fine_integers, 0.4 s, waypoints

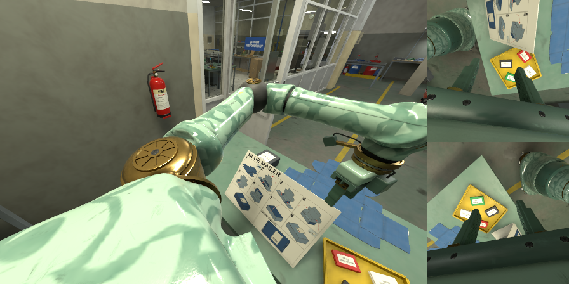R 434 -190 402, 0 -1 -100, -100 0 0, 60. L 432 188 407, 0 -1 -100, 100 0 0, 60. Base. Head 72 36. Camera 45 84 746, 25 77 -59, 95 -31 0
43375,-18956,40222,22175,-22184,99,6000,43229,18756,40725,22179,22206,-150,5995,0,0,0,12557,6288

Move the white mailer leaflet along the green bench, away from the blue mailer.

43440,-19030,40113,22219,-22213,0,6000,43357,18720,40661,22183,22207,-151,5995,134,8810,-1355,12551,6289
